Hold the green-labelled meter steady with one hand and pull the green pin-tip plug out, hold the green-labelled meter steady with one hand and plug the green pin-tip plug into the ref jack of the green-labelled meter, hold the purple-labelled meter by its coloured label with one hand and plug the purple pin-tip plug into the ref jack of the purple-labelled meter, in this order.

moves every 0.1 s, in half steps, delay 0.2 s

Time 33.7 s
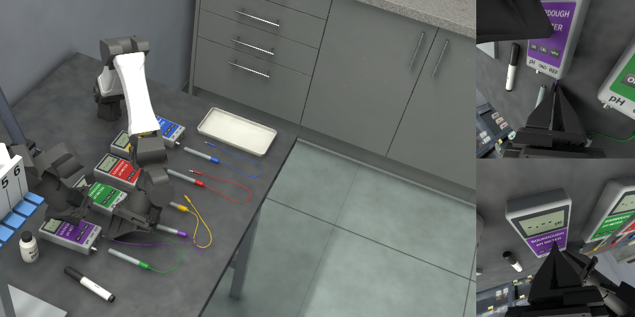C545 R437798475544590506520484597000 L456800475471582451525556579005

L390486566518520531500
L390486564520520533500
L392486564
hold
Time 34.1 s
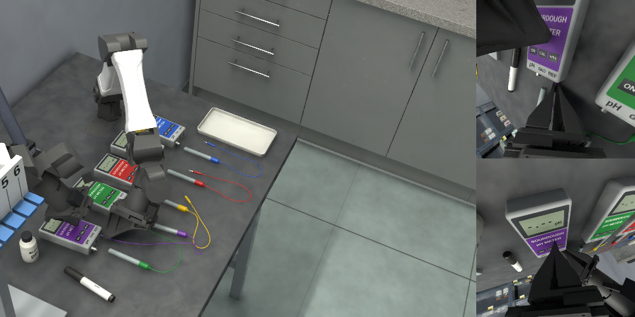C545 R437798475544590506520483597000 L454800476472581449526557578005

hold
R378582423
hold
hold
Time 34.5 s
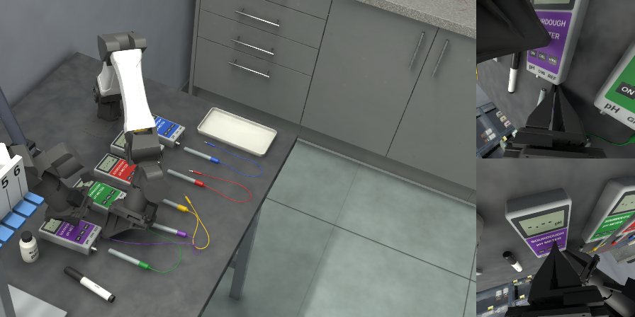C545 R437798475544590506520483597000 L454800476471581449526558578005

hold
hold
hold
R364584425465498560500 L430494544517514525500
R350586424464498566500 L458500528511508515500
R338588427466496572500 L488498507502502504500
R326588429468494576500 L513494491496498494500
R323588431470494579500 L517492489494496494500
L515492489
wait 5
L509492488496498494512
hold
hold
hold
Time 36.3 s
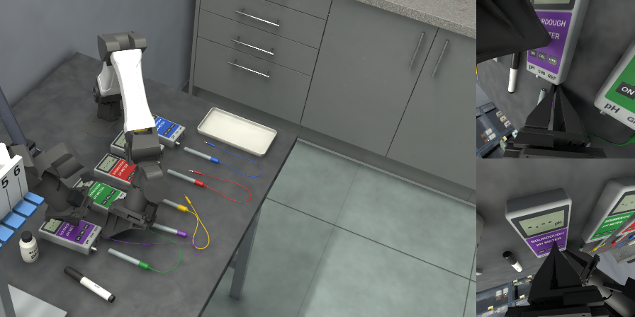C545 R437798474543590506520484597000 L455800475473581448526558577017

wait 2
R411538473488496543500 L511464521504506494500
R484490507503498516500 L517440549514514493500
R498458508504496508500 L540428570523526487500
R496432496502492504540 L570422582525536479504
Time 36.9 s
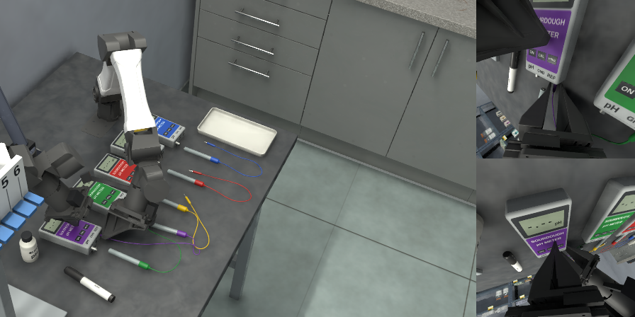C545 R437797476543590508520482596000 L455800478472583452528554579017

R495408484502490500500 L605432592526544469500
R499386474 L625454603530552464500
R500376462504494492500 L630480615536560460500
R498380454504496492500 L632502619542564460500
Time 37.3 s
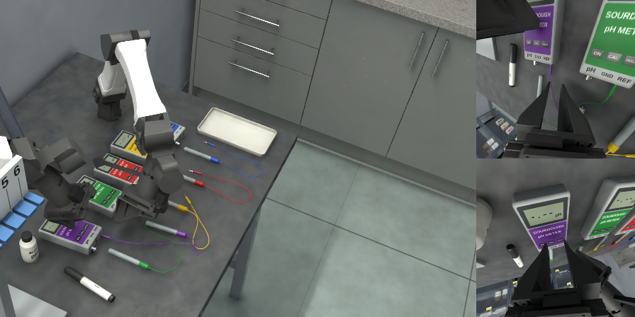C545 R437789475543590510518481596040 L467789484476588460543547577021

R494402454502498494500 L634524619544568458500
R490426461500498496500 L636534617544568458500
R487454475500496500500 L637540605540562458500
L631544589534556460500
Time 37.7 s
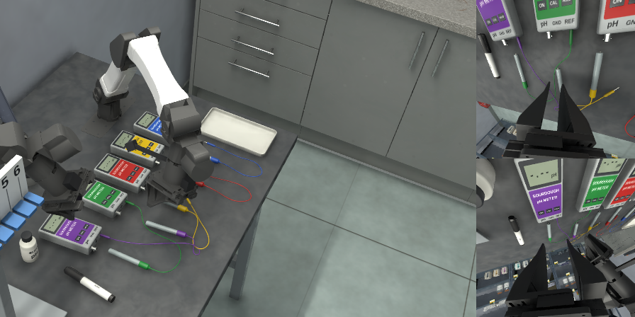C545 R440773469549586510519477595040 L486788496487596477568526569021

L604552578530546470500
L572556570529536482500
R496486500 L545548554
L524540537
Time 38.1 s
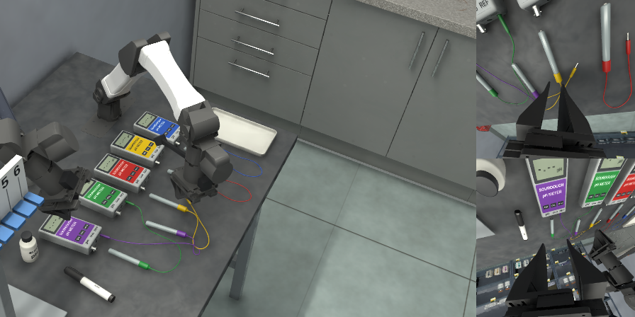C545 R438771467547587510519478596040 L501793506499600491583506556021

hold
hold
hold
hold
